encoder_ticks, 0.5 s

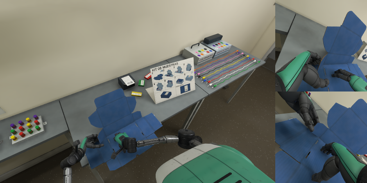R joints 55 14 -69 101 14 -88 64, 488 61 816, 3 -1 -100, 99 10 2, 85, tips 15 -3 124, 21 96 126, 4 96 125, -12 98 122, -28 98 106. L joints 33 46 -26 89 93 -52 34, 561 165 863, -14 -88 -45, -96 0 28, 64, tips 15 -7 124, 21 -87 126, 4 -86 125, -13 -87 122, -27 -89 109. Torso joints 227. Base. Camera 114 196 1752, 57 -38 -73, -53 -85 3
2677,2212,1260,3193,2212,1052,2779,85,15,-3,124,21,96,126,4,96,125,-12,98,122,-28,98,106,2425,2566,1749,3058,3107,1454,2434,64,15,-7,124,21,-87,126,4,-86,125,-13,-87,122,-27,-89,109,227,0,0,2048

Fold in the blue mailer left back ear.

2673,2208,1260,3167,2229,1065,2769,93,16,-5,124,22,96,126,5,109,126,-12,97,122,-28,97,106,2421,2543,1727,3098,3085,1462,2432,63,15,-7,124,22,-85,125,4,-85,125,-13,-86,122,-27,-89,109,226,0,0,2048
